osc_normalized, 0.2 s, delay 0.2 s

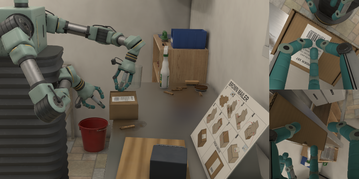R 379 -36 941, 56 41 -72, -50 86 11, 60, tips 0 -38 147, 33 19 147, -33 19 147. L 483 -20 1015, -35 -20 -91, -83 52 21, 9, tips 0 12 146, 10 -6 146, -12 -7 147. Base. Camera 455 -1550 1487, 6 95 -30, 100 -6 2

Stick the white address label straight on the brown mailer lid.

[0.107, 0.012, -0.003, 0.000, 0.000, 0.000, 0.16, 0.000, 0.000, 0.000, 0.000, 0.000, 0.000, 0.000, 0.000, 0.000, 0.030, -0.002, -0.005, 0.000, 0.000, 0.000, 0.88, 0.000, 0.000, 0.000, 0.000, 0.000, 0.000, 0.000, 0.000, 0.000, 0.000, 0.000, 0.000]
